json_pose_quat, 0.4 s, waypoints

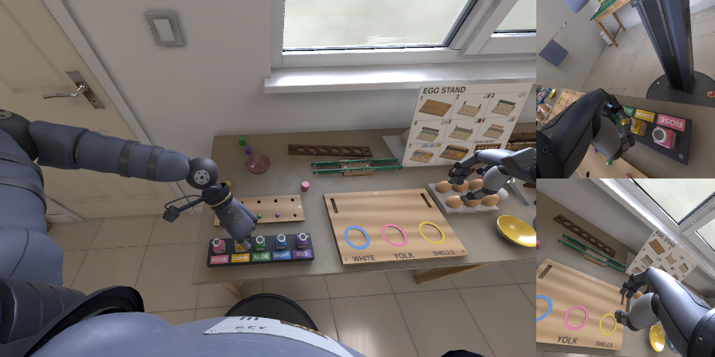R 439 -380 1033, 0 0 -100, 100 0 0, 29, tips 15 25 124, 23 69 125, 6 69 125, -10 40 66, -22 39 59. L 303 120 861, 0 0 -100, 54 84 0, 4, tips 18 -33 106, 18 -61 107, 6 -45 63, -10 -42 56, -22 -41 51. Base. Head 9 53. Camera 124 11 1396, 60 9 -79, 15 -99 0
{"right": {"position": [0.439, -0.380, 1.033], "rotation": [0.002, -0.707, -0.707, -0.001], "gripper": 0.029, "thumb": [0.015, 0.025, 0.124], "index": [0.023, 0.069, 0.125], "middle": [0.006, 0.069, 0.125], "ring": [-0.010, 0.040, 0.066], "little": [-0.022, 0.039, 0.059]}, "left": {"position": [0.303, 0.120, 0.861], "rotation": [0.001, -0.283, -0.959, -0.001], "gripper": 0.004, "thumb": [0.018, -0.033, 0.106], "index": [0.018, -0.061, 0.107], "middle": [0.006, -0.045, 0.063], "ring": [-0.010, -0.042, 0.056], "little": [-0.022, -0.041, 0.051]}, "base": [0.000, 0.000, 0.000], "head": [0.155, 0.918]}

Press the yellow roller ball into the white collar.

{"right": {"little": [-0.021, 0.039, 0.059]}, "left": {"position": [0.303, 0.120, 0.870], "gripper": 0.009, "thumb": [0.018, -0.030, 0.106], "index": [0.018, -0.064, 0.107], "middle": [0.006, -0.044, 0.068], "ring": [-0.009, -0.040, 0.059], "little": [-0.022, -0.041, 0.052]}}
